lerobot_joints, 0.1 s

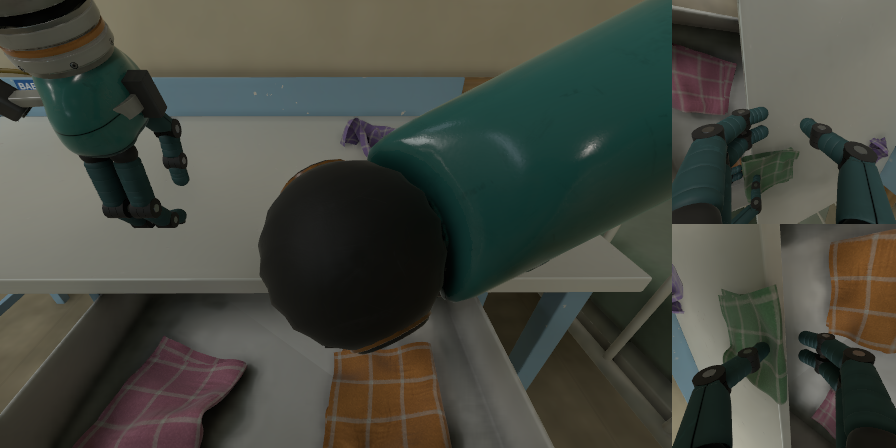R joints 81 26 -100 108 -152 83 116, 442 -10 800, 64 -2 -77, -77 0 -64, 31, tips 0 -25 145, 12 24 147, -12 24 147. L joints 98 61 -102 116 -115 58 86, 485 176 902, 39 0 -92, 92 0 39, 35, tips 0 27 146, 12 -25 147, -12 -25 146. Torso joints 484. Base. Head 0 34. Camera 197 0 1058, 83 0 -56, 0 -100 0
{"right_j1.pos": 81.3, "right_j2.pos": 26.1, "right_j3.pos": -99.6, "right_j4.pos": 108.4, "right_j5.pos": -151.8, "right_j6.pos": 83.0, "right_j7.pos": 115.7, "right_grip.pos": 25, "right_thumb_x.pos": 0.0, "right_thumb_y.pos": -24.6, "right_thumb_z.pos": 145.4, "right_index_x.pos": 11.5, "right_index_y.pos": 24.0, "right_index_z.pos": 146.5, "right_middle_x.pos": -11.5, "right_middle_y.pos": 23.9, "right_middle_z.pos": 146.8, "left_j1.pos": 98.3, "left_j2.pos": 61.3, "left_j3.pos": -102.3, "left_j4.pos": 115.9, "left_j5.pos": -115.2, "left_j6.pos": 58.3, "left_j7.pos": 85.6, "left_grip.pos": 28, "left_thumb_x.pos": 0.0, "left_thumb_y.pos": 26.7, "left_thumb_z.pos": 145.7, "left_index_x.pos": 11.5, "left_index_y.pos": -25.2, "left_index_z.pos": 146.6, "left_middle_x.pos": -11.5, "left_middle_y.pos": -25.0, "left_middle_z.pos": 146.4, "t1.pos": 483.9, "forward.pos": 0.0, "left.pos": 0.0, "turn_left.pos": 0.0, "pan.pos": 0.0, "tilt.pos": 34.3}

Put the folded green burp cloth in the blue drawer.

{"right_j1.pos": 81.5, "right_j2.pos": 26.2, "right_j3.pos": -99.4, "right_j4.pos": 108.3, "right_j5.pos": -151.5, "right_j6.pos": 82.8, "right_j7.pos": 115.4, "right_grip.pos": 19, "right_thumb_x.pos": 0.0, "right_thumb_y.pos": -21.1, "right_thumb_z.pos": 145.2, "right_index_x.pos": 11.5, "right_index_y.pos": 20.7, "right_index_z.pos": 146.4, "right_middle_x.pos": -11.5, "right_middle_y.pos": 20.1, "right_middle_z.pos": 146.6, "left_j1.pos": 98.3, "left_j2.pos": 61.3, "left_j3.pos": -102.3, "left_j4.pos": 115.9, "left_j5.pos": -115.2, "left_j6.pos": 58.3, "left_j7.pos": 85.6, "left_grip.pos": 28, "left_thumb_x.pos": 0.0, "left_thumb_y.pos": 26.0, "left_thumb_z.pos": 145.6, "left_index_x.pos": 11.5, "left_index_y.pos": -24.5, "left_index_z.pos": 146.6, "left_middle_x.pos": -11.5, "left_middle_y.pos": -25.1, "left_middle_z.pos": 146.4, "t1.pos": 483.9, "forward.pos": 0.0, "left.pos": 0.0, "turn_left.pos": 0.0, "pan.pos": 0.0, "tilt.pos": 34.3}
